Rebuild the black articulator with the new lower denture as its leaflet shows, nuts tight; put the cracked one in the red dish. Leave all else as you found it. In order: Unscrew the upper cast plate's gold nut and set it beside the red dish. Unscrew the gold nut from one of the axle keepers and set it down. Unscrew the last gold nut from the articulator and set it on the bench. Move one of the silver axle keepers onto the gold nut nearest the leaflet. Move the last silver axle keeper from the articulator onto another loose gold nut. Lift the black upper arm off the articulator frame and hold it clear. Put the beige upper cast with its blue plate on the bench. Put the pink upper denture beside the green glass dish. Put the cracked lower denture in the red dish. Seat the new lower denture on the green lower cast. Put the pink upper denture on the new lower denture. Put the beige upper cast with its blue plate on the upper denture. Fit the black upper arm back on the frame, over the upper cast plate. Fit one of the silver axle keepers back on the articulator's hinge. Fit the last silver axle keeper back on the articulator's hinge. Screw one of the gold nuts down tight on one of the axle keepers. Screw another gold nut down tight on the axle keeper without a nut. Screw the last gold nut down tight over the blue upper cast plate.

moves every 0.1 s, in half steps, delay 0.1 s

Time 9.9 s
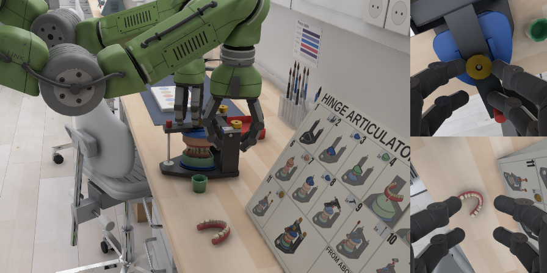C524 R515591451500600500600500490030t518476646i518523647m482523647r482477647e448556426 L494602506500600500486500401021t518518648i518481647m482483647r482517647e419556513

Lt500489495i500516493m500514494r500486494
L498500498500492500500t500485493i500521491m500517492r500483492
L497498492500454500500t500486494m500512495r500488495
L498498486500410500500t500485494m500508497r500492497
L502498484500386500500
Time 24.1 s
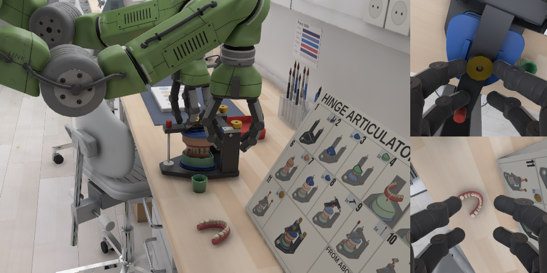C524 R515591451500600500600500490030t518476646i518523647m482523647r482477647e448556426 L495602503500600500555500417022t518519647i518482647m482484646r482516646e420553513

Lt500484494i500520491m500517492r500483492
L502498496500474500500m500512495r500488495
L505498491500428500500t500484494i500520491
L511498489500394500500i500520492
L513498490500382500500r500492497
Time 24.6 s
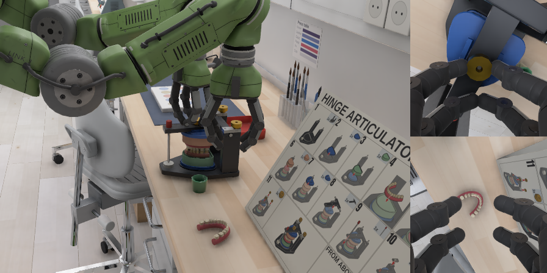C524 R515591451500600500600500490030t518476646i518523647m482523647r482477647e448556426 L496602502500600500579500438018t518517647i518483646m482494642r482506642e422555512

L513498494500378500500
L516498498500378500500
L514498500500380500500
L515498504500378500500
L513498509500378500500
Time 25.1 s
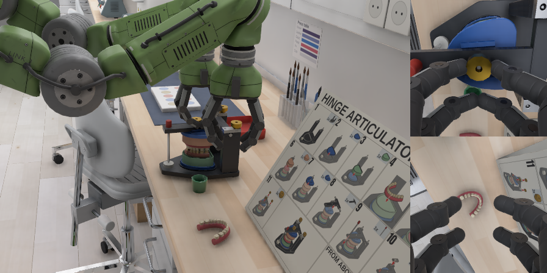C524 R515591451500600500600500490030t518476646i518523647m482523647r482477647e448556426 L501602501500600500592500539018t518517647i518483646m482494642r482506642e427560512

L511498511500378500500
L508498513502380500500e512510503
L504498516502378500500e508504503
L500498516500380500500e504502504
L498498516500380498500e501502506
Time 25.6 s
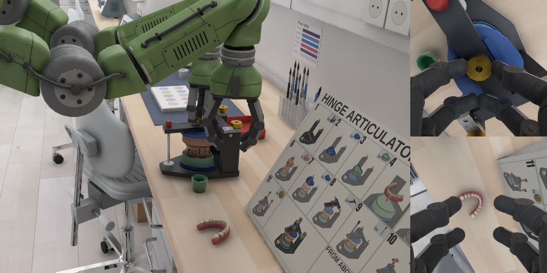C524 R515591451500600500600500490030t518476646i518523647m482523647r482477647e448556426 L503602505500600500508500600018t518517647i518483646m482494642r482506642e430562512

L494498517500378500500e496498504
L490498515500378500500e493498505
L487498514500378500500e491500505
L485498510500380500500e488502503
Re502502500 L483498508500378500500e484498502
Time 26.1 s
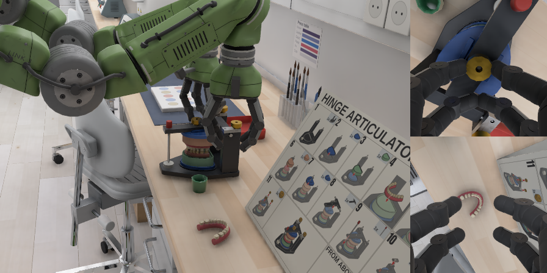C524 R515591451500600500600500490030t518476646i518523647m482523647r482477647e448556426 L502602509500600500416500554019t518517647i518483646m482494642r482506642e428562513

L480498504502378500500
L480498500502380500500
L481498496500378500500
L485498496500404500500
L492498497500450500500
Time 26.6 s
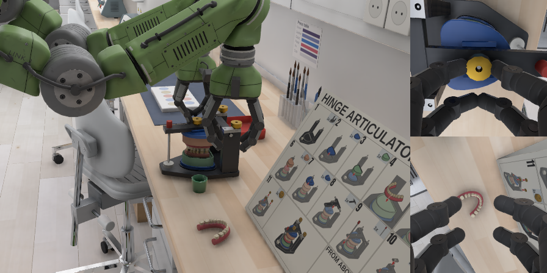C524 R515591451500600500600500490030t518476646i518523647m482523647r482477647e448556426 L497602509500600500412500453018t518517647i518483646m482494642r482506642e425566514

hold
hold
L498498500500500500500t501489496i500516494m500506498r500495498
Lt500496499i500506498m500502499r500498499
Lt500501500i500499500m500499500r500501500
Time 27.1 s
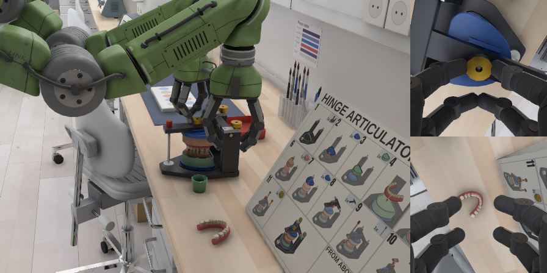C524 R515591451500600500600500490030t518476646i518523647m482523647r482477647e448556426 L497602509500600500418500442019t518517647i518483647m482494643r482506643e424566514

L500498500500508500500i500499500m500499500r500501500
L504500504500548500500t500501500i500498500m500498500r500502500
L511500507500592500500t500502500i500498500m500498500r500502500
L515498504498616500500t500505500i500494500m500492501r500508501
L516498500498620500500t500506499m500489502r500512502
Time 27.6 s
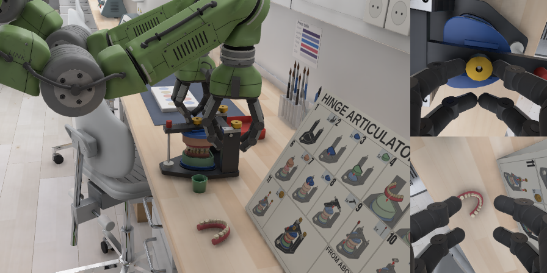C524 R515591451500600500600500490030t518476646i518523647m482523647r482477647e448556426 L498602510500600500402500481026t518521647i518479647m482491643r482508643e426564514

L516498496500620500500t500503499i500497500m500489503r500512503
L515498494500622498500t500500499i500500499m500492503
L513498488500622498500i500501500m500495502r500505502
L511500487500620500500t500499500r500503501
L506500483500620500500m500498500
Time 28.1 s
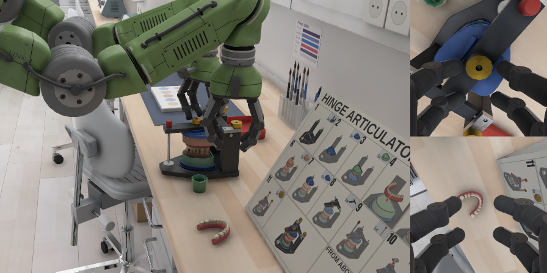C524 R515591451500600500600500490030t518476646i518523647m482523647r482477647e448556426 L503602508500600500437500578032t518524646i518476647m482478647r482522646e429559513

L504498483500620498500
L498498482500622498500
L494498483500622500500
L492498483500620500500
L488498485500620500500
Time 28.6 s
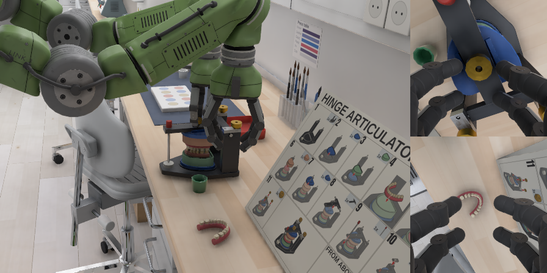C524 R515591451500600500600500490030t518476646i518523647m482523647r482477647e448556426 L503602503500600500539500592032t518524646i518476647m482477646r482523647e428554512

L485498488500620500500
L483500490500622500500
L481500492498622500500
L479498496500620500500e484500502
L480498502500620500500e484506502
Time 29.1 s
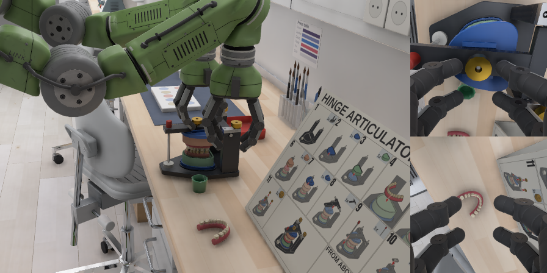C524 R515591451500600500600500490030t518476646i518523647m482523647r482477647e448556426 L500602501500600500600500509032t518524646i518476647m482477646r482523647e424551512

L481500506500620500500e484508504
L483498510500622500500e486506504
L485500510500614500500e488506503
L489500507500574500500
hold
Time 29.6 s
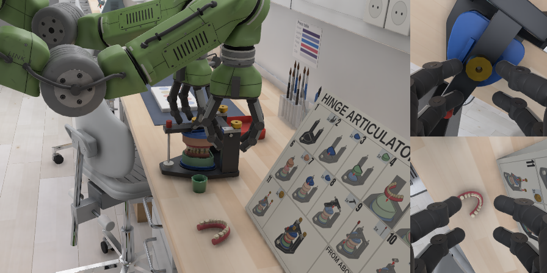C524 R515591451500600500600500490030t518476646i518523647m482523647r482477647e448556426 L496602502500600500560500420032t518524646i518476647m482477646r482523647e420553513

hold
L498498500500500500500
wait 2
Lt500498500i500503500m500502500r500497500
Lt500492500i500506500m500505500r500495500
Lt500491500
Lt500496500i500506500m500505500r500495500
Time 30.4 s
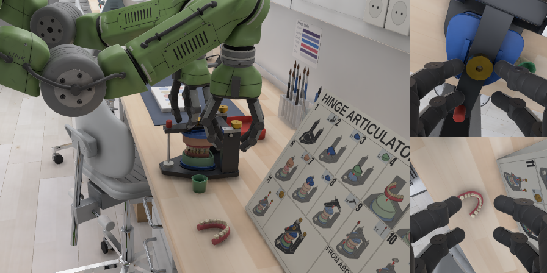C524 R515591451500600500600500490030t518476646i518523647m482523647r482477647e448556426 L495602503500600500555500417024t518519646i518480647m482479646r482520647e420552513

Lt500502500i500501500m500505500r500495500
L498500500m500505500
Lt500493498i500509497m500506498r500494498
Lt500487496i500517494m500512495r500488495
L500500498500492500500t500484494i500522491m500516492r500484492
